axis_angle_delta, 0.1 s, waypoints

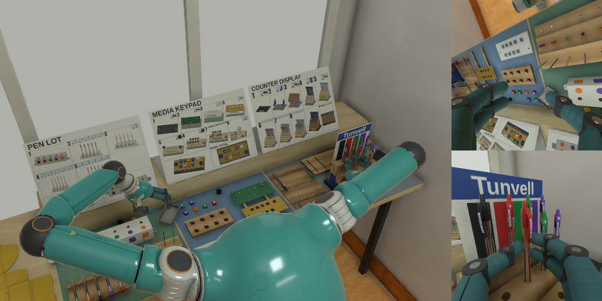R 380 -669 162, 77 -64 1, -64 -77 2, 6, tips 0 -12 145, 12 11 146, -12 11 146. L 421 160 235, 1 -50 -86, 34 82 -47, 50, tips 0 34 145, 12 -33 147, -12 -32 146. Base. Camera -542 394 1259, 69 -35 -63, -45 -89 0

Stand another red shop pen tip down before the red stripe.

right position: -0.3 0.3 -0.1; rotation: 0.91 -0.39 -0.15 0.6; gripper: 0.0; thumb: 0.0 1.0 -0.4; index: 0.0 -0.6 -0.3; middle: 0.0 -0.6 -0.3
left position: 0.0 0.0 0.0; rotation: -0.16 -0.71 0.69 0.3; gripper: 5.0; thumb: 0.0 -0.1 0.0; index: 0.0 0.1 0.0; middle: 0.0 0.0 0.0
base: -0.1 -0.1 0.0
